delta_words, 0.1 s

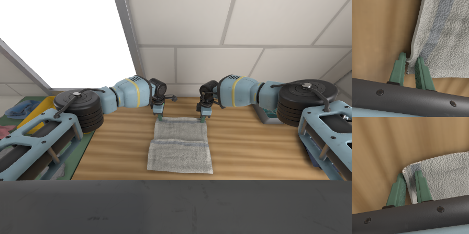R 155 557 417, -1 100 -9, -7 -9 -99, 17. L -90 557 432, 0 100 -9, -6 -9 -99, 17. Base. Head 0 52. Camera 1371, 0 79 62, 100 0 0

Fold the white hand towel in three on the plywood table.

R down 3 near 3 tipaway 0 close 3 L left 1 down 3 near 2 tipaway 0 close 3 E501499
